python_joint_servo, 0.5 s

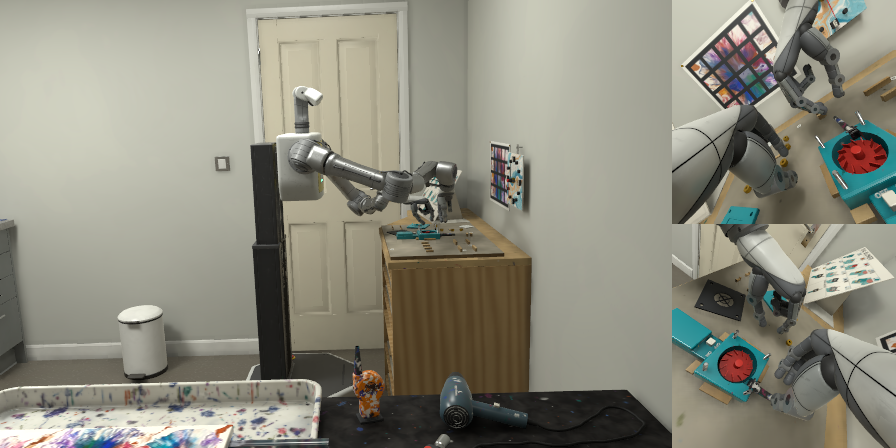R joints 64 33 -57 92 79 -70 -26, 660 -12 979, 6 -14 -99, 2 99 -14, 21, tips 16 32 134, 26 69 136, 7 69 136, -11 43 71. L joints 30 31 -59 120 -15 -88 75, 598 94 956, 38 1 -93, -92 -7 -38, 12, tips 15 -30 134, 16 -71 135, 7 -47 80, -11 -44 72. Torso joints 796. Base. Camera 313 -2492 1437, -5 98 -18, 100 4 -4
right.servo_j([1.111, 0.568, -1.000, 1.606, 1.387, -1.220, -0.447])
right.gripper.move(0.021)
right.move_thumb(0.016, 0.032, 0.134)
right.move_index(0.026, 0.069, 0.136)
right.move_middle(0.007, 0.069, 0.136)
right.move_ring(-0.011, 0.043, 0.071)
left.servo_j([0.526, 0.534, -1.023, 2.090, -0.267, -1.532, 1.304])
left.gripper.move(0.012)
left.move_thumb(0.015, -0.030, 0.134)
left.move_index(0.016, -0.071, 0.135)
left.move_middle(0.007, -0.047, 0.080)
left.move_ring(-0.011, -0.044, 0.072)
torso.move(0.796)
base.move(0.000, 0.000, 0.000)

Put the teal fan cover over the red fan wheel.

right.servo_j([1.102, 0.597, -0.987, 1.648, 1.381, -1.223, -0.394])
right.move_thumb(0.016, 0.032, 0.135)
left.servo_j([0.536, 0.537, -1.008, 2.119, -0.244, -1.557, 1.283])
left.gripper.move(0.018)
left.move_thumb(0.014, -0.025, 0.134)
left.move_index(0.016, -0.077, 0.135)
left.move_ring(-0.011, -0.044, 0.071)
